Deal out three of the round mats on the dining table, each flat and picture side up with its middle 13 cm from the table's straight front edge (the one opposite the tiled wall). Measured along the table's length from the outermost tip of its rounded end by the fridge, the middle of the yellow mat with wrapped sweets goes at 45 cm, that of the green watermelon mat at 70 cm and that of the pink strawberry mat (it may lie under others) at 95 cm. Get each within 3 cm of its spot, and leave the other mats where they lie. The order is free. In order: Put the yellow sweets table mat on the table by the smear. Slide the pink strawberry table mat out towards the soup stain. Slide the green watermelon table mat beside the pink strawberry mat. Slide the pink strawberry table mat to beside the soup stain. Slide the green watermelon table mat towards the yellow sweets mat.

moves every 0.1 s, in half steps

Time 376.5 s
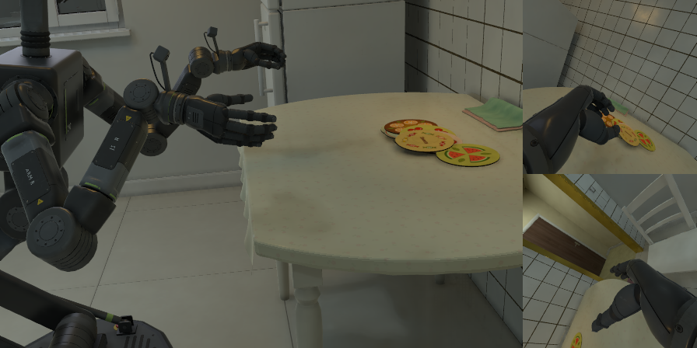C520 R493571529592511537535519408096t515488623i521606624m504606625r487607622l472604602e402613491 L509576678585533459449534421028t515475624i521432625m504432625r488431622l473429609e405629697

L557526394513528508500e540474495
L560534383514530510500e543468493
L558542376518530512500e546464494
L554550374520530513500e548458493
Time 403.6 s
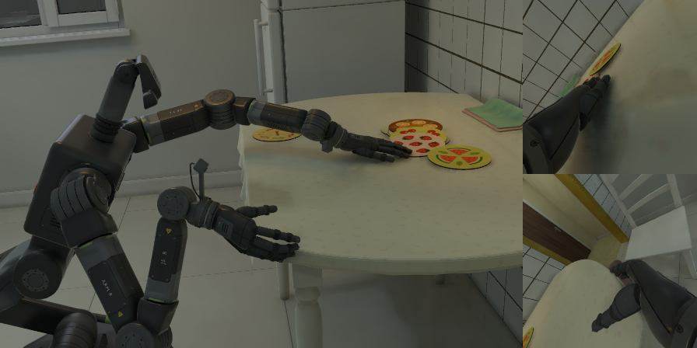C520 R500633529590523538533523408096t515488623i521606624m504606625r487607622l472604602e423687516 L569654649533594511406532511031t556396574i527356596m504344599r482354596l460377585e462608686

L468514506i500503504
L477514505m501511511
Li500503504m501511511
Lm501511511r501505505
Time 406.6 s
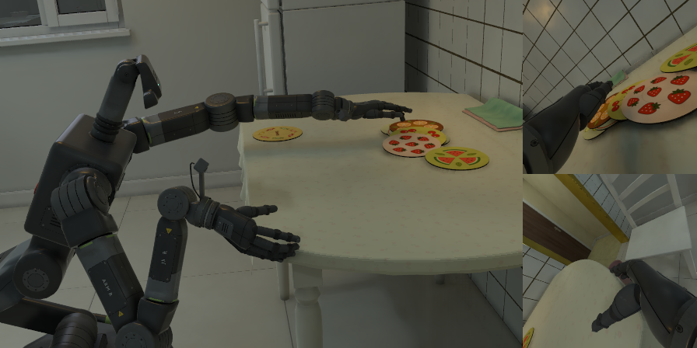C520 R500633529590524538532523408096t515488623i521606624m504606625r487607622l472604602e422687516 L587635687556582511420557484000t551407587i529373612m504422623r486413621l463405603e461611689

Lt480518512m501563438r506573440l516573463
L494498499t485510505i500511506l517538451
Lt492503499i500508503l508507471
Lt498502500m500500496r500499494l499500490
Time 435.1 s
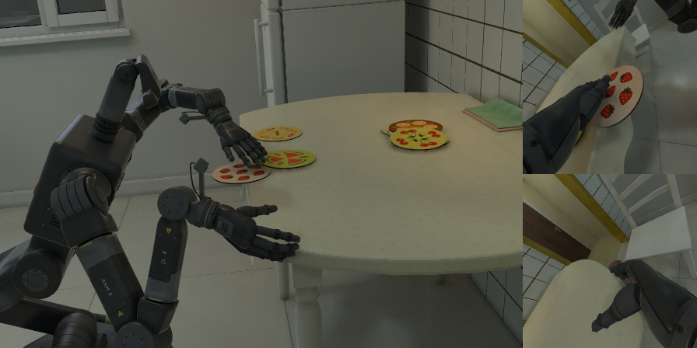C520 R500632529590524538532523408096t515488623i521606624m504606625r487607622l472604602e423687516 L473645653514598488447517583029t556396574i526359600m505347602r482355597l460377585e407607741

L499518498499500503500
L499526498498500504500
L499528498
L498528497498500501500
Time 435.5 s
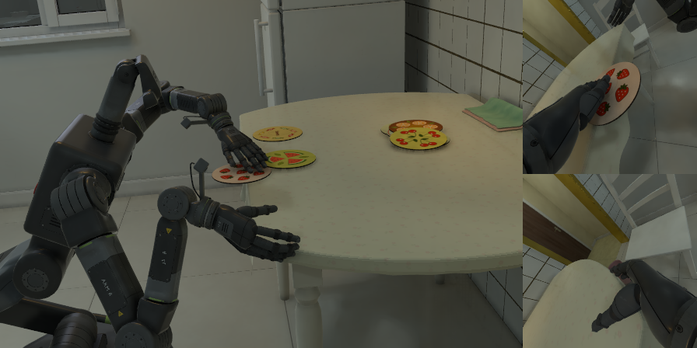C520 R500633529590524538532523408096t515488623i521606624m504606625r487607622l472604602e423687516 L473649653512598487446517583029t556396574i526358600m505346602r482355597l460377585e407608741

L498526497499500503500i500498498
L505522490501500504500i501499498
L511516481502498503500i501503503e531486489
L518512472505496504500i501503503e543476482
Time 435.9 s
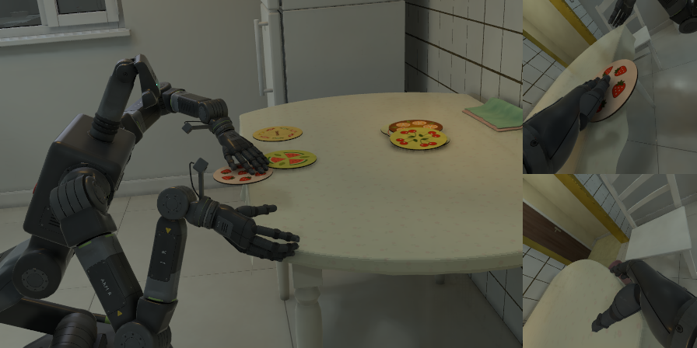C520 R500632530590524538532523408096t515488623i521606624m504606625r487607622l472604602e422687517 L474651651513598484446521582032t556396574i526355595m504343598r482354596l460377585e409609740

L518510469506494506500i501504504m500504505
L518510465506494506500i501502500m500504505r500502502
L514510462506492506500i501504503m500505506r500502503
L513510458508492505500i501503502
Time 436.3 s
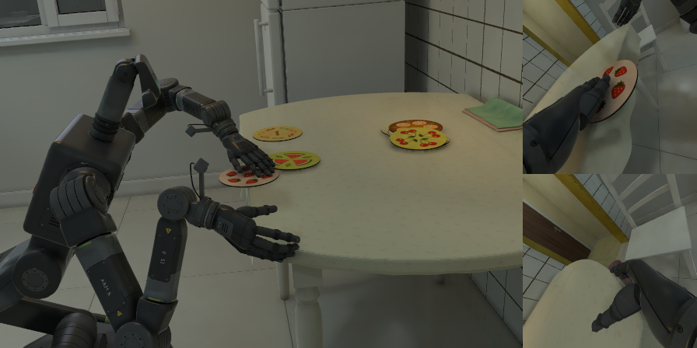C520 R500633530590524537532523408096t515488623i521606624m504606625r487607622l472604602e422688517 L478652644514598484443522579032t556396574i527355595m505343598r482354596l460377585e416606737

L512508452509492506500i501502500m500506507
L511508447507494507500i501502501m499507507r500503503e563466457
L509508449506494506500i501502502m499507508
L506510453506494506500i501502503m500508509r501503503
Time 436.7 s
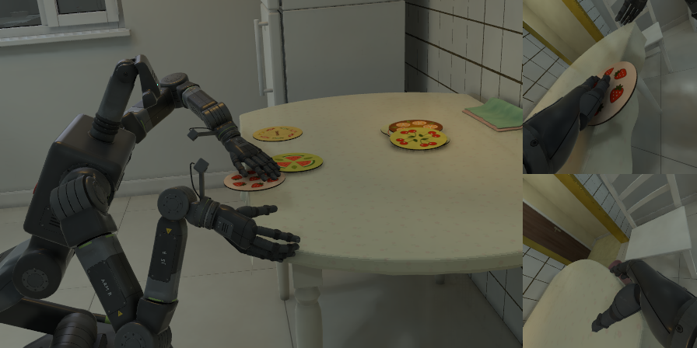C520 R500633529590524537532523408096t515488623i521606624m504606625r487607622l472604602e422688517 L481651635515598484439521576031t556396574i527357595m504344599r481354597l460377585e425601732

L502510458m500507508
L499510472507498507500m501508509
Li501499499r502503503
Lm501509509
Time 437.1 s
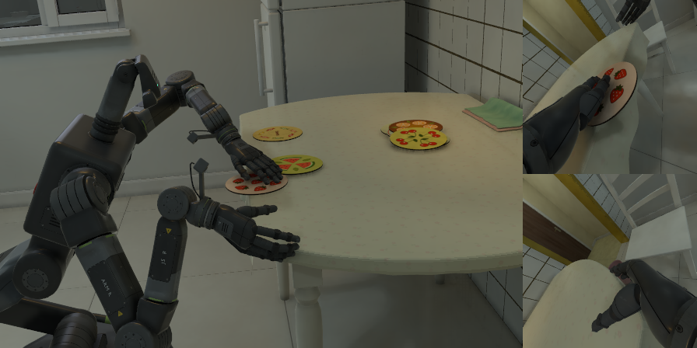C520 R500632529590524538532523408096t515488623i521606624m504606625r487607622l472604602e423687517 L481651630515598485437521575031t556396574i527356595m504345599r482355597l460377585e430599728

Li501499500m501509510
Li500503504r502503504
L503510493506498506500i499502504
L512512485506494506500i499501502m501510511
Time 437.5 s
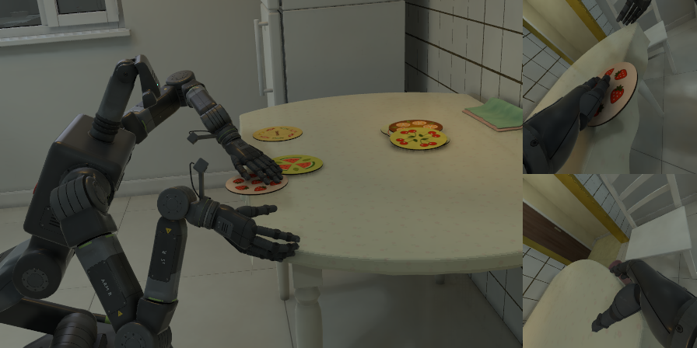C520 R500632530590524538532523408096t515488623i521606624m504606625r487607622l472604602e422688517 L482651629516598485437522574031t556396574i528356596m504345600r483355598l460377585e430599728

L526514471508488505500i499501502m501510511
L542514458508482505500i499501501
L553514449506476506500m500510511
L556516447506474506500i499501501e570486424
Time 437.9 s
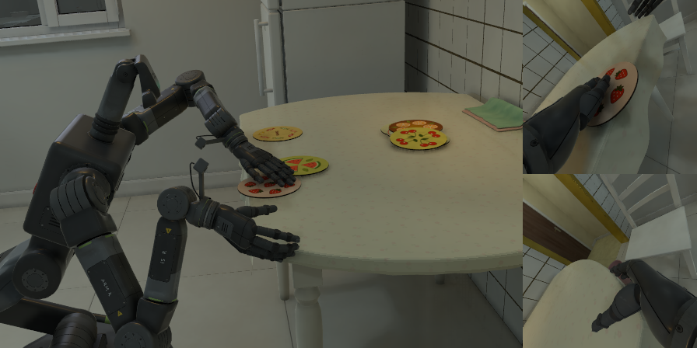C520 R500633529590524537532523408096t515488623i521606624m504606625r487607622l472604602e422687517 L491651621519597486429523566031t556396574i527356596m506346601r484356598l460377585e439598720

L558516446506474506500i499501502m499510510r500502502e566488421
L556516447506476506500m498511511e560492423
L550516453504478507500r499502502e552496426
L540516462504482507500e539494439
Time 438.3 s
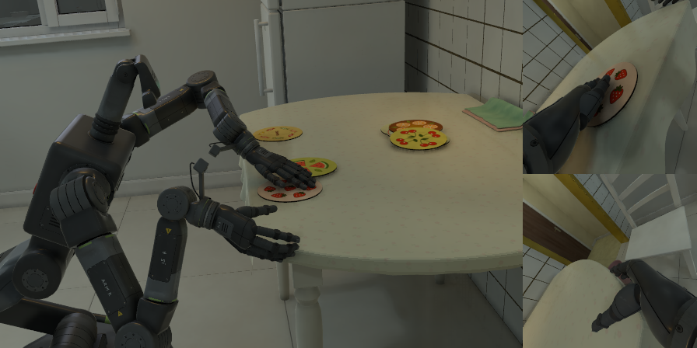C520 R500633529590524537532523408096t515488623i521606624m504606625r487607622l472604602e423688517 L501652611522597489420525555030t556396574i526356597m505346601r483356598l460377585e449597707

L525516476506488506500r499501501e527498456
L512516490
Li500501501
L498514501r500500501
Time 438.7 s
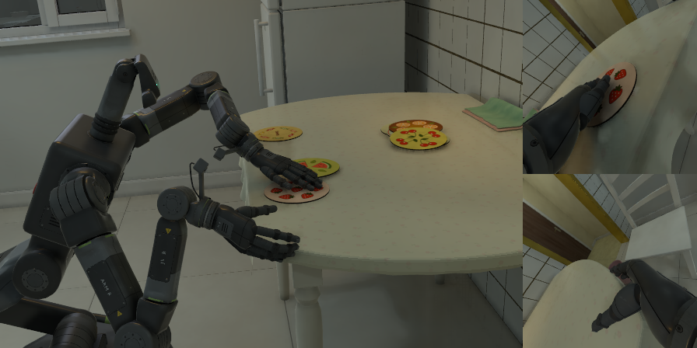C520 R500633529590524538532523408096t515488623i521606624m504606625r487607622l472604602e422687517 L504652609524597490419525552030t556396574i526356597m504346602r482356599l460377585e452597702

Li501501500
L498512501i501502501m499511510r501500500
L500502500i501501499r500499499
L502490499i501500499r501500500
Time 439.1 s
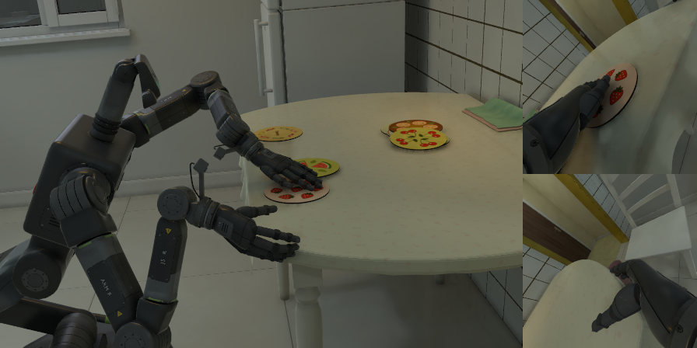C520 R500633529590524538532523408096t515488623i521606624m504606625r487607622l472604602e422687517 L504651609523597490419525552028t556396574i526358599m504349604r482356600l460377585e452597702

L502476499i502499497m500510510r500498497
L503460501503498508500i502498496m500508508r500498497
L512444511501498504500i501497496m500505505r500499498e490468499
L524432522497496499500i500497496m500498499e483470506
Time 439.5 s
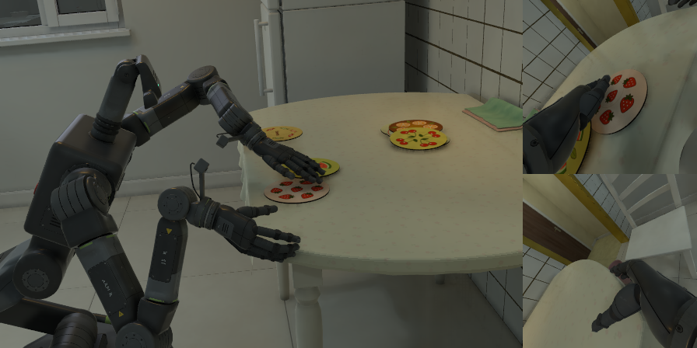C520 R501632529590523538533523408096t515488623i521606624m504606625r487607622l472604602e423687516 L506643610520597491417522552024t556396574i527359600m504357612r483355597l460377585e451592701

L542442539495494496500m500492492r500501501
L555458552493492493500m500491491
L564480561492490491500
L560490559492492491500
